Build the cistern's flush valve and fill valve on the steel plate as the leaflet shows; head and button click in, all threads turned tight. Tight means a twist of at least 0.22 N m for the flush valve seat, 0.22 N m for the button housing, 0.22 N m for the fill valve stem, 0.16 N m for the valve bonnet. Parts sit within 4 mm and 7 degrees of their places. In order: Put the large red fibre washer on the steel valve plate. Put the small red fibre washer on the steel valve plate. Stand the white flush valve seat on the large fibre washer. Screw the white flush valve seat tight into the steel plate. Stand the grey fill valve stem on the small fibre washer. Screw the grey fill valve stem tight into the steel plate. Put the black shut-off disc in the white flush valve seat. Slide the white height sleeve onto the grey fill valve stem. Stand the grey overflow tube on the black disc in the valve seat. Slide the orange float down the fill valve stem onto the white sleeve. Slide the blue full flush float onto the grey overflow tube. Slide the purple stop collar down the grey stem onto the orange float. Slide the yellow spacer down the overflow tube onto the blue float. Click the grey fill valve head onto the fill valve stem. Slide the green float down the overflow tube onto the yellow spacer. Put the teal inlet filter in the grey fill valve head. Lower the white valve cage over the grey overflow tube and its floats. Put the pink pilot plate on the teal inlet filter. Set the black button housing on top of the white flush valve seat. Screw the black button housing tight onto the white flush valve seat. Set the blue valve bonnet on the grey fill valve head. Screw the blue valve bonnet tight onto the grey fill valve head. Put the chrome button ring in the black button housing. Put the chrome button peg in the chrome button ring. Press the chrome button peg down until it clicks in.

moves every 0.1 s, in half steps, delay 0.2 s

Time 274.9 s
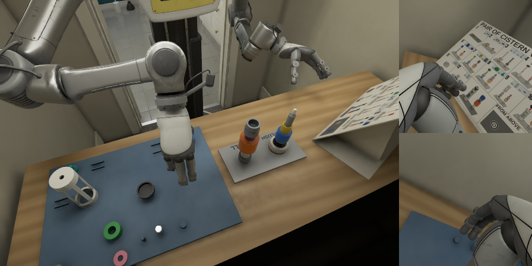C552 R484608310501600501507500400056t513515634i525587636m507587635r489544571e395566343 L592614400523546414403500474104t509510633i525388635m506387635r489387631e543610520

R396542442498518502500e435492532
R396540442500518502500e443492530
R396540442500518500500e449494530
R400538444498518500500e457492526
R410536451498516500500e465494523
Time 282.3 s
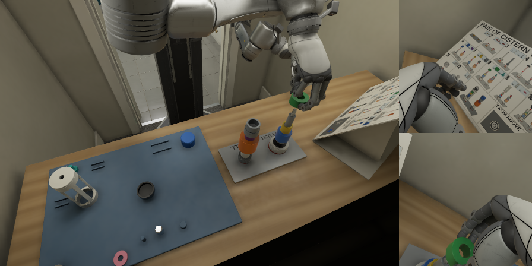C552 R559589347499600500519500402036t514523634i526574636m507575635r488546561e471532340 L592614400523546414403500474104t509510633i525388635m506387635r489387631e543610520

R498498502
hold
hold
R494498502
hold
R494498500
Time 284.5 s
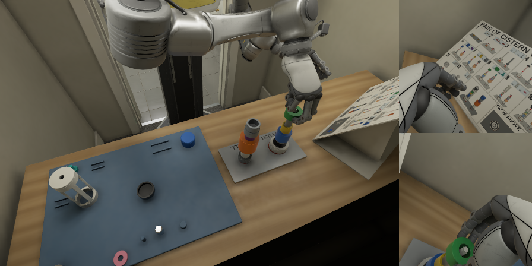C552 R559600346500600501520501402036t514523634i526574636m507575635r488546561e470539340 L592614400523546414403500474104t509510633i525388635m506387635r489387631e543610520

hold
R496512500
R496528500
R498536502e500516504
R498532502
R498524502
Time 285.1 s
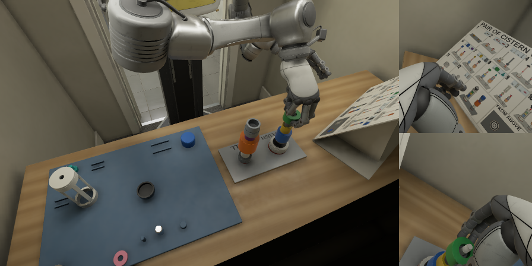C552 R559605346500600501520501402036t514523634i526574636m507575635r488546561e470542341 L592614400523546414403500474104t509510633i525388635m506387635r489387631e543610520

R498518502
R498510502
hold
hold
hold
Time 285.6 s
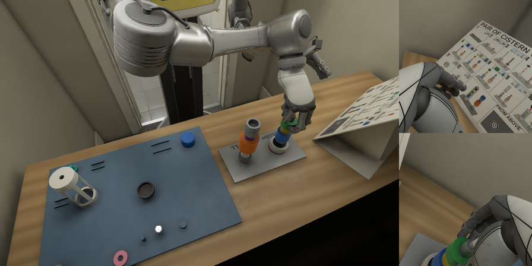C552 R559610346500600501520501402036t514523634i526574636m507575635r488546561e470544341 L592614400523546414403500474104t509510633i525388635m506387635r489387631e543610520

Rt501506499i499497499m500497499
Rt500499500i500499500m500499500
Ri500501500m500501500
hold
Rt500500499i500502500m500502500
Rt500499500
Rt499495500i500505500m500505500
Ri500508500m500507500r500498505
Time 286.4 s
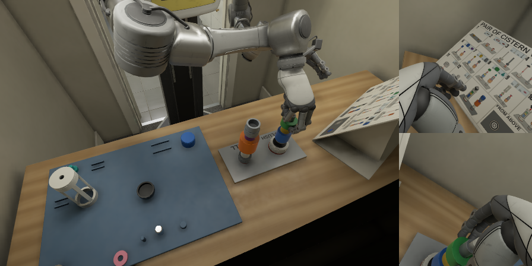C552 R559610346500600501520501402040t514521633i526576636m507577636r488546561e470544341 L592614400523546414403500474104t509510633i525388635m506387635r489387631e543610520

Ri500506500r500499506
Rt500500501r501499506
Rr501499506
Rt500502500
R496488500r500499503
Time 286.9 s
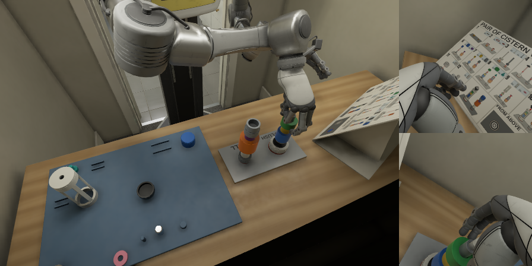C552 R559610346500600501520501402051t513517634i526584636m507584636r489544568e470544341 L592614400523546414403500474104t509510633i525388635m506387635r489387631e543610520

R496468500
R498446502
R498432502e504462494
R498432502e504458494
R498438500e500460494
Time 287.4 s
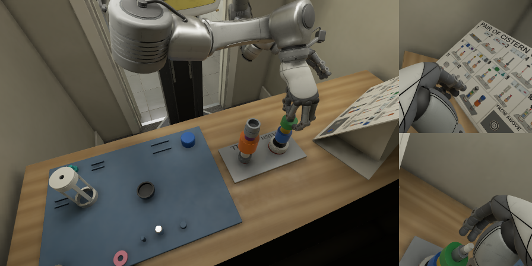C552 R559601346500600501520501402049t513518634i526584636m507584636r489543571e470540340 L592614400523546414403500474104t509510633i525388635m506387635r489387631e543610520

R498456502e504476498
R498476502
hold
hold
hold
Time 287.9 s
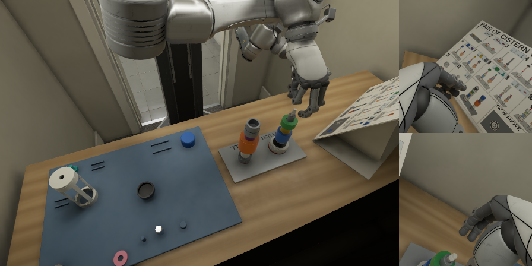C552 R559592346500600501520501402049t513518634i526584636m507584636r489543571e470534339 L592614400523546414403500474104t509510633i525388635m506387635r489387631e543610520

Rt500499500i500502500m500499499
Rt499493501i498509501m499488495
Rt497483501i494519501m498472478
Rt496477500i492521500m499466457
Rt497479498i494518497m501479458
Ri496510498m501492473
Rm501499488
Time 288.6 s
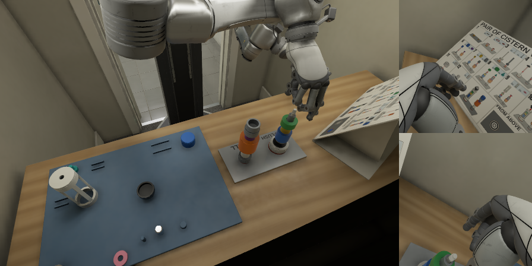C552 R559592346500600501520501402061t510502635i520603637m505555611r489543571e470534339 L592614400523546414403500474104t509510633i525388635m506387635r489387631e543610520

Rm501499494
Rm500500496
R484488493500506496500t501504501i500497501m500500498
R463470481500516492500t501508501i499494501
R433466463503522486500t502510501i500491501
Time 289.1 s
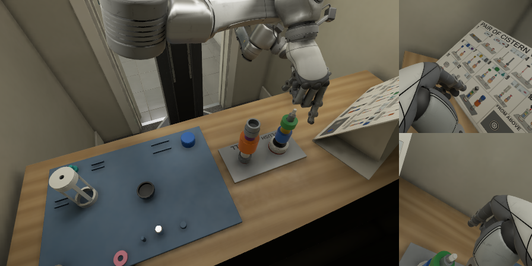C552 R559592346500600501520501402073t509490633i517611635m507547581r489543571e469534339 L592614400523546414403500474104t509510633i525388635m506387635r489387631e543610520

R406478446503526484500t502510500i500490500e401504462
R388496438501526484500t502509500i500490500e385512464 Le508500498
R380508437501524486500t502509500i500491500e375518471
R378518443499524486500t502510500i500490500e373526481
R378528451499528486500t502510500i500491500e376534491
